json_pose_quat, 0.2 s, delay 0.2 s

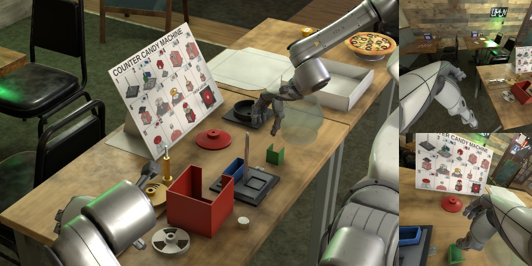R 567 -400 106, 12 24 -96, 89 -46 0, 61, tips 12 12 134, 25 90 135, 6 90 135, -12 90 131. L 443 449 393, 8 -54 -84, -99 -14 0, 104, tips 9 10 133, 25 -112 135, 6 -113 135, -11 -113 131. Base. Camera -109 1046 1092, 45 -71 -54, -85 -53 0
{"right": {"position": [0.567, -0.400, 0.106], "rotation": [0.072, -0.846, -0.515, -0.117], "gripper": 0.061, "thumb": [0.012, 0.012, 0.134], "index": [0.025, 0.090, 0.135], "middle": [0.006, 0.090, 0.135], "ring": [-0.012, 0.090, 0.131]}, "left": {"position": [0.443, 0.449, 0.393], "rotation": [0.186, 0.723, -0.629, 0.215], "gripper": 0.104, "thumb": [0.009, 0.010, 0.133], "index": [0.025, -0.112, 0.135], "middle": [0.006, -0.113, 0.135], "ring": [-0.011, -0.113, 0.131]}, "base": [0.000, 0.000, 0.000]}

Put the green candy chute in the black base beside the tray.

{"right": {"position": [0.526, -0.384, 0.106], "rotation": [0.091, -0.716, -0.685, -0.097], "thumb": [0.012, 0.013, 0.133], "ring": [-0.011, 0.090, 0.131]}, "left": {"position": [0.443, 0.449, 0.392]}}
